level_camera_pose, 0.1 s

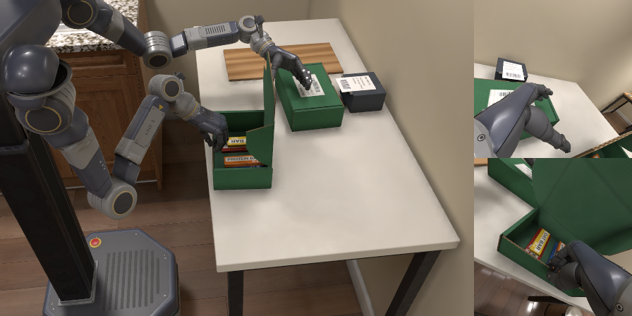R -67 905 966, 0 100 0, 100 0 5, 0, tips 15 40 124, 23 52 125, 4 53 124, -13 52 122, -28 52 109. L 158 831 1149, 4 42 -91, -100 0 -5, 96, tips 15 12 123, 22 -105 124, 4 -106 125, -13 -107 122, -28 -104 102. Base. Camera 973, 0 71 71, 100 0 0
R483726492500600500600500505000t500500500i500500500m500500500r500500500l500500500 L540708537504542409400500495096t500500500i500500500m500500500r500500500l500500500 B500500500

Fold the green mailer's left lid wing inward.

R483729492500600500600500505000t504532483i498485492m501493497r501495498l501498499 Lt500499500m500501500
